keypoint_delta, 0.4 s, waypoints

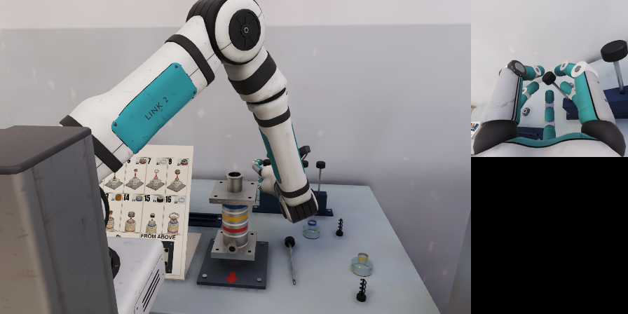R 95 364 948, -16 2 99, 0 100 -2, 40, tips 0 -27 146, 26 -9 147, 17 23 147, -16 23 146, -27 -9 147. Base. Camera 520, 0 34 94, 100 1 0

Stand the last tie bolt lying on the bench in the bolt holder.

R506483461502519502502510496t500499500i500500500m500500500r500500500l500500500 B500500500
